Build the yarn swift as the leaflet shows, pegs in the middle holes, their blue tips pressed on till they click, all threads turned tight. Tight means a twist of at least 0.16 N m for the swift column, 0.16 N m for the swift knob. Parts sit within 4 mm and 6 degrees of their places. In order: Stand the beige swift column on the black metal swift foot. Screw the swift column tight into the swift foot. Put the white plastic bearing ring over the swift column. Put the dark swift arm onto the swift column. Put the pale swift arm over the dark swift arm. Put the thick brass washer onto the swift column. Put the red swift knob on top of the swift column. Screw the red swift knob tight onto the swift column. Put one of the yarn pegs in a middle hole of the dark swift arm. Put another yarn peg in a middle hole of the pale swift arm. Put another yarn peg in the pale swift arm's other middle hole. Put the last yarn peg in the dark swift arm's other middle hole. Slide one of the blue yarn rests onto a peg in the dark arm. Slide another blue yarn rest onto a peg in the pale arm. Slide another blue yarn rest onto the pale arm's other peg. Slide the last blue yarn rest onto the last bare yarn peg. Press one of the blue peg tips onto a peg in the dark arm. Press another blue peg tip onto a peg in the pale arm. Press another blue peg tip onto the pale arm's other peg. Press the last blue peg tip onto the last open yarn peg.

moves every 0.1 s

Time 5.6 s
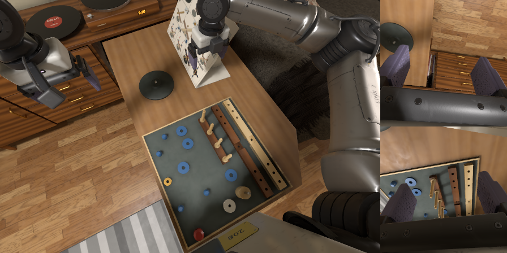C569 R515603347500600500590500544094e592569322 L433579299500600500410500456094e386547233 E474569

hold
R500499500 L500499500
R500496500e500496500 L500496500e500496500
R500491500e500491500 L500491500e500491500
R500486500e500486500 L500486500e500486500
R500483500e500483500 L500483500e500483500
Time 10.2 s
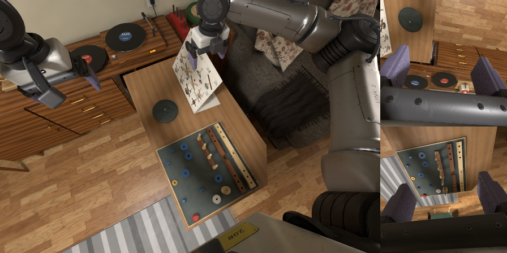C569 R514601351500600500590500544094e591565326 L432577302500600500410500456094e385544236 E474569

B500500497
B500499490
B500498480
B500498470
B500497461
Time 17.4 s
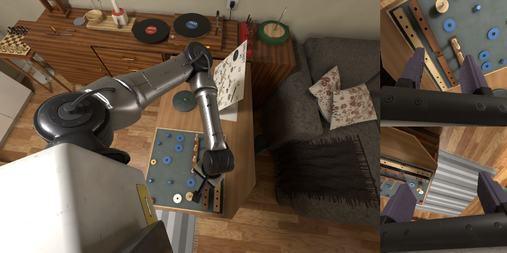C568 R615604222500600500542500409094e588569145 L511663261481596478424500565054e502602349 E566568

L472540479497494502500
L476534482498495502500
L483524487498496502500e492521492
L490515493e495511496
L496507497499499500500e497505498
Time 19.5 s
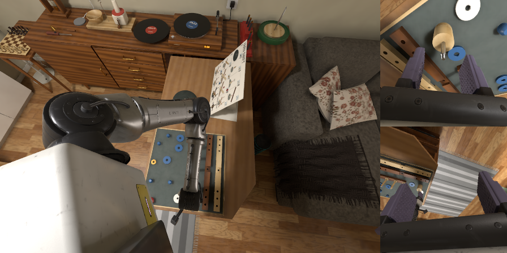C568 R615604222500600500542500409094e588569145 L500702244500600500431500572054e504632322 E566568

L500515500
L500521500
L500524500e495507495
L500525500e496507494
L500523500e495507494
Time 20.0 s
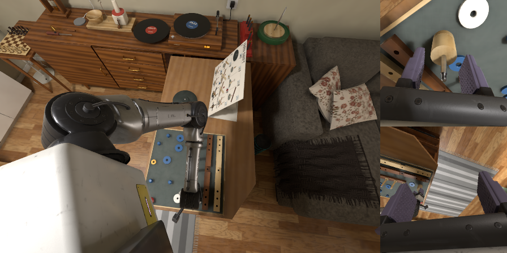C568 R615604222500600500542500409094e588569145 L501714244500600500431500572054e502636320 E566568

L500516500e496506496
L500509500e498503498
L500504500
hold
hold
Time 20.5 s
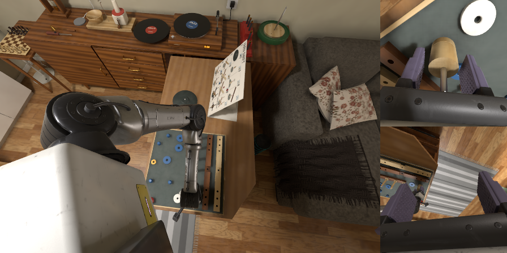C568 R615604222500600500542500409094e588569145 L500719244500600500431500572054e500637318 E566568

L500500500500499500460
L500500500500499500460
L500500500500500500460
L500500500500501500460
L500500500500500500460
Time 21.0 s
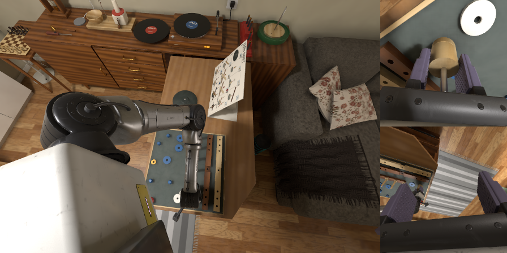C568 R615604222500600500542500409094e588569145 L500719244500600500431500572039e500637318 E566568

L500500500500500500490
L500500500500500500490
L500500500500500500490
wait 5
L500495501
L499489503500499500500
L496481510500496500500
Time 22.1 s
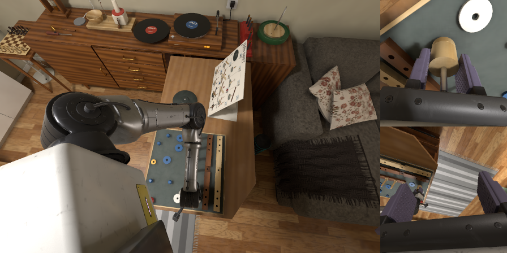C568 R615604222500600500542500409094e588569145 L500715245500600500430500571040e500637320 E566568

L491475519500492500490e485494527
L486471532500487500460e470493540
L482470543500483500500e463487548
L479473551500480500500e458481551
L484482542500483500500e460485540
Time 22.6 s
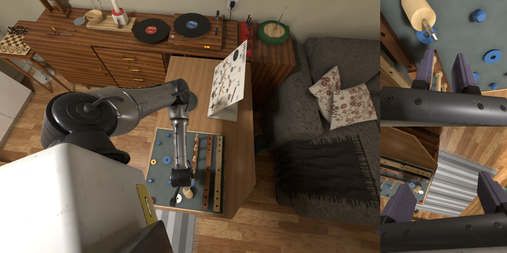C568 R615604222500600500542500409094e588569145 L491700266500600500413500549026e485630341 E566568

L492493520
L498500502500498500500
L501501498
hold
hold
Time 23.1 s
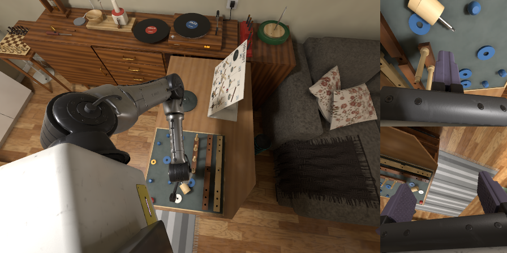C568 R615604222500600500542500409094e588569145 L490700268500600500411500545000e479629345 E566568

hold
L500500499501505500500
L500500499503512500500
L501499497506522499500
L501499496509531498540e531498485
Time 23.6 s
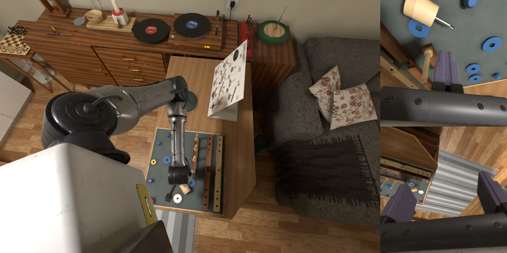C568 R615604222500600500542500409094e588569145 L490699267502600506424497565000e483629343 E566568

L502499495510539496540e534498481
L503498494511545494540e516506483
L503498493510547492540e498512488
L502499492509547491540e486515494
L504502491507547489534e477515500
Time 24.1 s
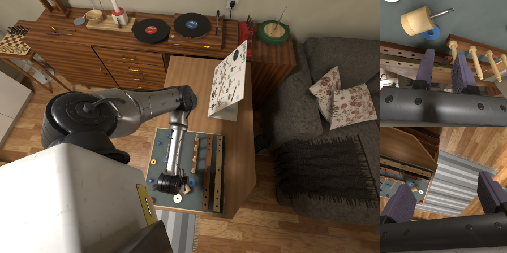C568 R615604222500600500542500409094e588569145 L492699264526596513497487599033e489632336 E566568

L504506490505547488500e470512506
L503512489503547487500e465508510
R500500501 L502516489500547487500e463504513
L501518489498543488500e467500514
L500518491497536490500e476498511
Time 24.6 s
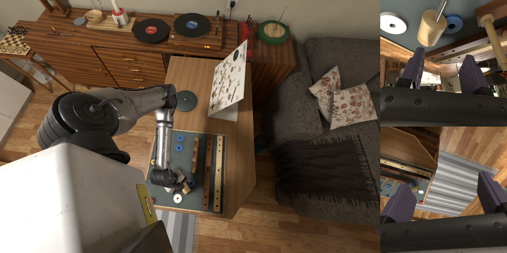C568 R615604222500600500542500409094e588569145 L493706258547587484568476569054e472636341 E566568

L500514493497526493500e489497507
L501509496498516496500e499496505
L501504499498508499500
hold
L500500500500500500500
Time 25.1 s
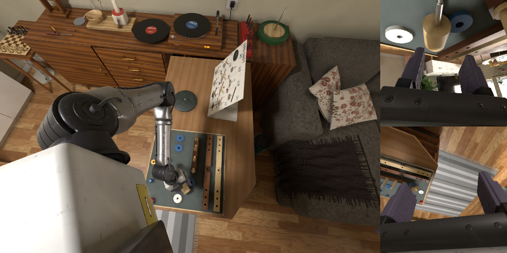C568 R615604222500600500542500409094e588569145 L494710256546584471580474554054e470635343 E566568

hold
hold
L500508500
L500517500
L500523499
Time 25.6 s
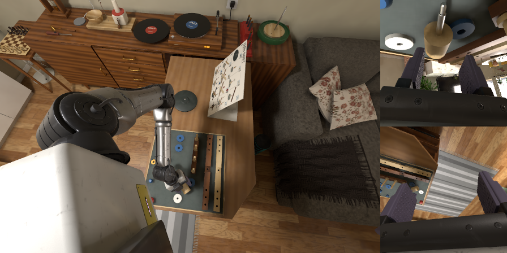C568 R615604222500600500542500409094e588569145 L494715256547584471580474554054e469636341 E566568

L500525499
L500520500e501507492
L499513500
hold
L500501500
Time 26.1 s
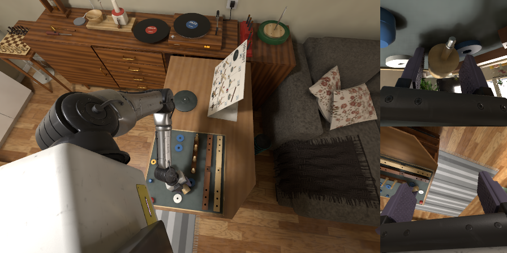C568 R615604222500600500542500409094e588569145 L494722256547584471580474554054e469639338 E566568

hold
L501500500500500500460
L500500500500500500460
L500500500500500500460
hold
L500500500500500500460
L500500500500500500460
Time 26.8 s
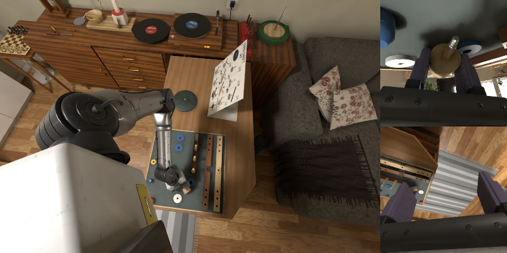C568 R615604222500600500542500409094e588569145 L494722256547584471580474554039e469639338 E566568

hold
hold
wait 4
L500495500
L499489502
L497483509502500502500
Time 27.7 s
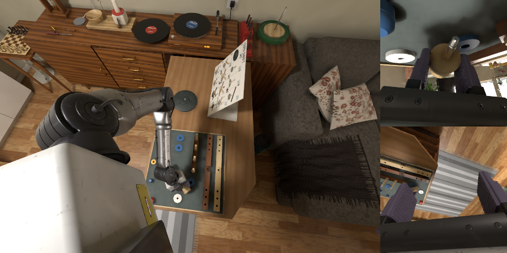C568 R615604222500600500542500409094e588569145 L493719256546584472580474554039e469639339 E566568

L493480518505500504500e494486518
L487480532508500506500e487480524
L482483545511500509500e479475529
L479488555514500511500e477472529
L479492560516501512500e476471527
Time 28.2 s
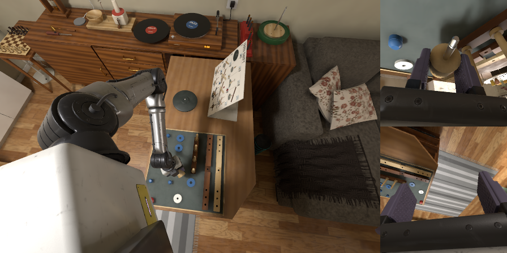C568 R615604222500600500542500409094e588569145 L485710279532594489584477549039e461627352 E566568

L479494562516501512500e477471524
L481494563517501512500
L484494563517500512500e482473517
L488494563517500512500e482475514
L492494563517501512500
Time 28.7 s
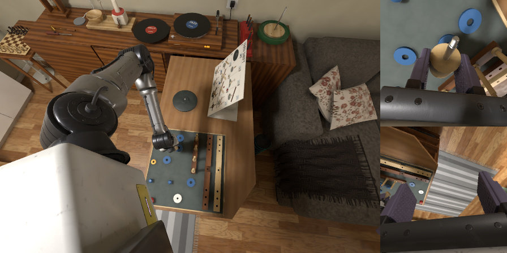C568 R615604222500600500542500409094e588569145 L475706313510598519589483542039e450611363 E566568

L496493563518501512500
L500495563518500511500
L503498563518500511500
L507500563518501511500
L512501563518501511500
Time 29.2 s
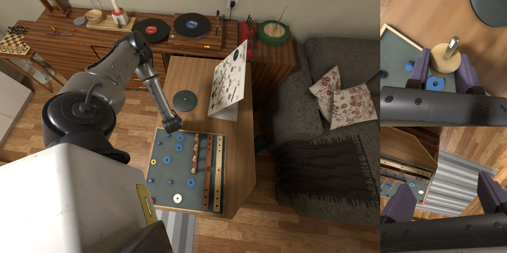C568 R615604222500600500542500409094e588569145 L476705347490587549593490536039e449603367 E566568

L515502562518501510500
L518503561518501510500
L521504561519501510500
L523503560519501510500
L522502554517500509500
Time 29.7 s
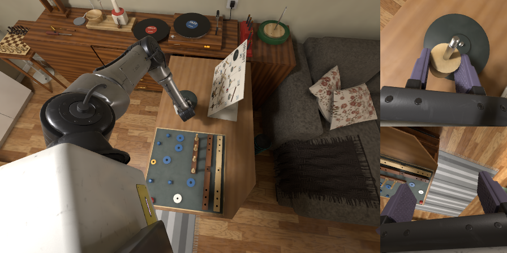C568 R615603222500600500542500409094e588569145 L486706380476562574594498533039e460606365 E566568

L520502546514500507500
L515502532510501505500
L510502519506501503500
L505501509503501501500
hold
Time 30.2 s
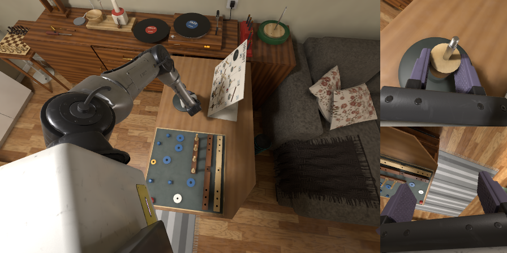C568 R615603222500600500542500409094e588569145 L491707392472550582595500532039e468611361 E566568

hold
hold
hold
L500505501501500500500
L499510502
L499513501
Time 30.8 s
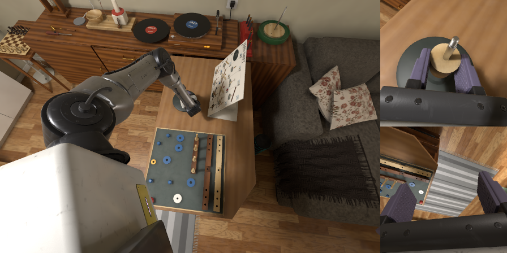C568 R615604222500600500542500409094e588569145 L491710393472550582595500532039e468613360 E566568

L499513501
L500510501
L501507500
L500504500
hold
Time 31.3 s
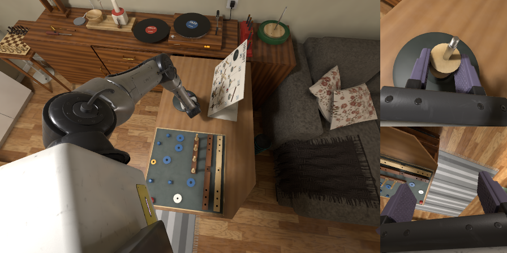C568 R615604222500600500542500409094e588569145 L491714393472550582595500532039e470617358 E566568

hold
L500500500500500499513
hold
hold
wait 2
L500500500500500500500
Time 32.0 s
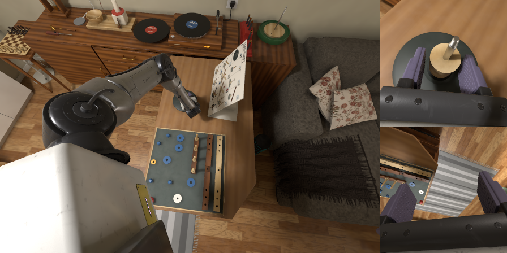C568 R615604222500600500542500409094e588569145 L491714393472550582595499532052e470616358 E566568

hold
hold
L500495500500499500500
L499488500499498499500
L499477501496493498500
L498468500492488497503
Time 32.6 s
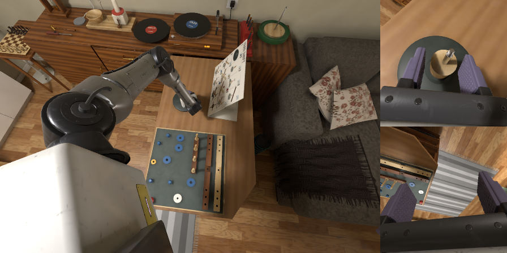C568 R615604222500600500542500409094e588569145 L490707393468554578592499539052e467612361 E566568

L498460500489482495500
L497458500487476493500e479463518
L496465499486471490500e480468514
L497476498485468487500
L498490498486466484500
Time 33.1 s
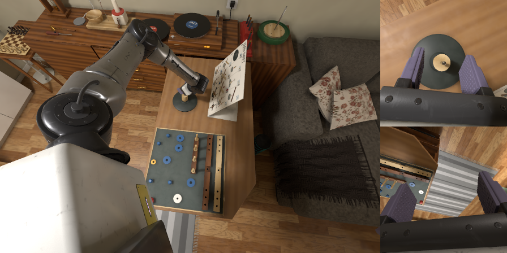C568 R615604222500600500542500409094e588569145 L489689392451577540562499578055e456595369 E566568

L500500499487464481500
L501505499490464479500
L502507499493464478500
L502510500496464477500
L502512502498464477500
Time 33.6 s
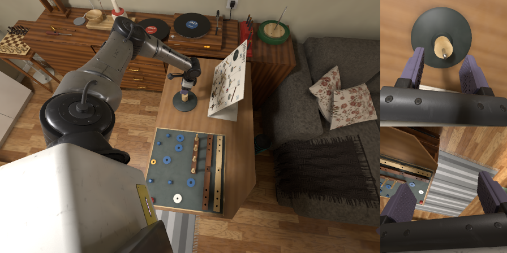C568 R615603222500600500542500409094e588569145 L490693392475597500498499600055e446594370 E566568

L502513503501468479500
L503513502503473482500e488498500
L502510501503481487500e492498500
L502506501503488492500
L500503501
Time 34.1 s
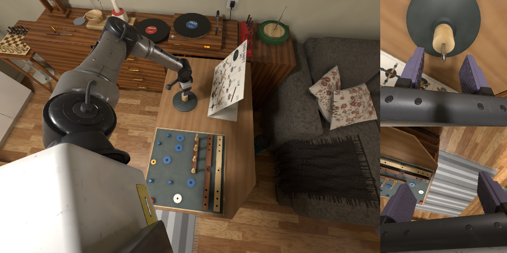C568 R615604222500600500542500409094e588569145 L491699393500600500460500592055e439594369 E566568

L500501500500498499500
hold
hold
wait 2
L500510500
L500520500
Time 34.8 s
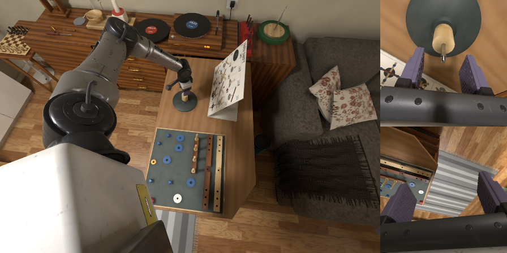C568 R615604222500600500542500409094e588569145 L491700393500600500459500591055e440595369 E566568

L500528499
L500531500
L500525500
L500515500501500500460
L500507501501501500460
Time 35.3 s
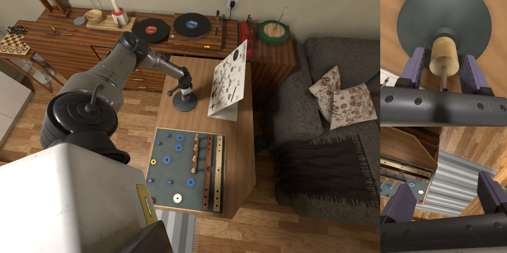C568 R615604222500600500542500409094e588569145 L491713393500600500459500591055e446604366 E566568

L500502500500501500460
hold
L500500500500500500460
L500500500500500500461
hold
hold
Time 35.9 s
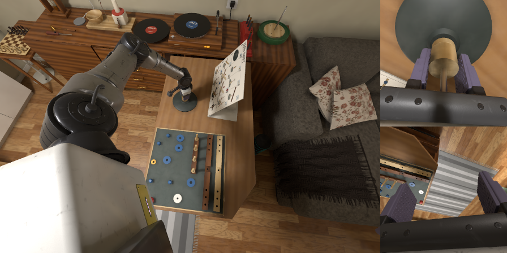C568 R615604222500600500542500409094e588569145 L491714393500600500460500592038e446605366 E566568

hold
hold
L500500500500523500500
L500500500500547500500
L500500500500556500500e500499500
L500500500500556500500
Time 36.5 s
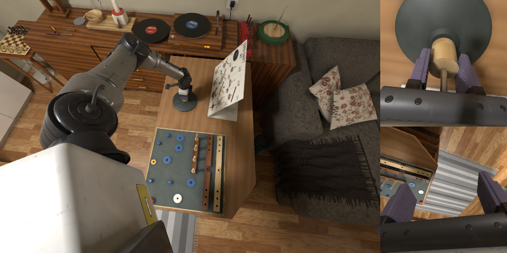C568 R615604222500600500542500409094e588569145 L491714393500600500524500597038e446605366 E566568

L500500500500556500500
L500500500500557500500e502499501
L500500500500556500500
L500500500500556500500
L500500500500557500500
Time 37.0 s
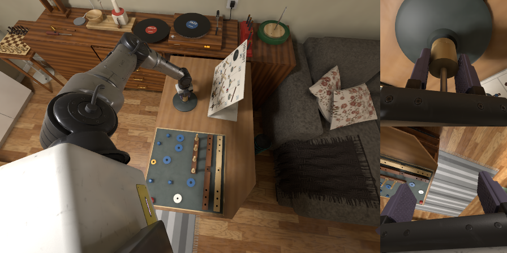C568 R615604222500600500542500409094e588569145 L491714393500600500596500526038e446604366 E566568

L500500500500557500500
L500500500500556500500e501499500
L500500500500556500500
L500500500500556500500
L500500500500553500510
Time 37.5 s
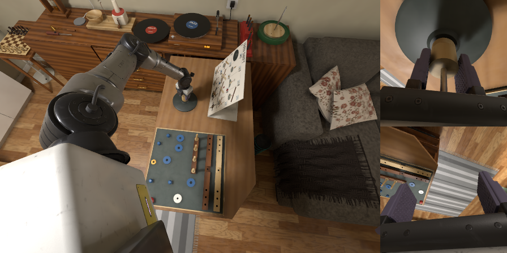C568 R615604222500600500542500409094e588569145 L491714393500600500571500429038e446605366 E566568

L500500500500533500500
L500500500500512500500
hold
hold
hold
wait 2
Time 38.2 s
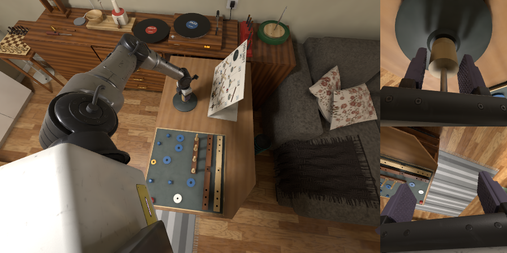C568 R615604222500600500542500409094e588569145 L491714393500600500555500417048e446605366 E566568

L501500500500476500500e502498501
L500500500500453500500
L500500500500445500500
L499500500500445500500
L500500500500444500500e502498500
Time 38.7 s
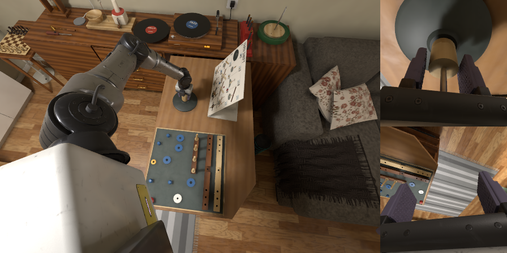C568 R615604222500600500542500409094e588569145 L491714393500600500597500478048e446605366 E566568

L500500500500444500500
L501500500500444500500
L499501500500444500500
L499500500500445500500
L500499500500445500500e503498502
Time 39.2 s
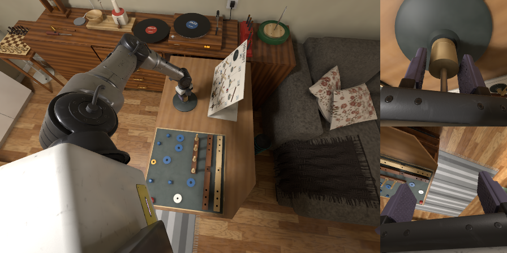C568 R615604222500600500542500409094e588569145 L491714393500600500568500573048e446605366 E566568

L501500500500444500500
L501500500500444500500
L499500500500444500500
L499500500500444500500
L500500500500444500500e501499500
